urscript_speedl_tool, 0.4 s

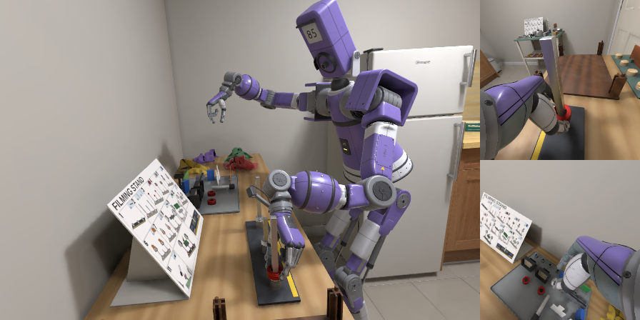R -114 120 1230, 6 97 -25, -97 0 -26, 11, tips 15 28 124, 15 65 125, 6 43 74, -10 41 65. L 61 427 553, -36 90 -24, -54 1 84, 19, tips 15 -23 124, 16 -71 125, 6 -43 72, -10 -40 63. Base. Camera 1283, -2 25 97, 100 6 0

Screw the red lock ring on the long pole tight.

speedl(in_tool([0.000, 0.000, 0.000, 0.00, 0.00, 0.00]), a=5) # right
rq_move(225) # right
set_thumb([0.000, 0.000, 0.000]) # right
set_index([0.000, 0.000, 0.000]) # right
set_middle([0.000, 0.000, 0.000]) # right
set_ring([0.000, 0.000, 0.000]) # right
speedl(in_tool([0.002, -0.005, 0.004, -0.39, 0.01, 0.76]), a=5) # left
rq_move(244) # left
set_thumb([-0.002, 0.015, 0.009]) # left
set_index([-0.004, -0.015, 0.007]) # left
set_middle([0.000, -0.001, -0.010]) # left
set_ring([0.000, 0.000, -0.009]) # left
set_base([0.000, 0.000, 0.000])
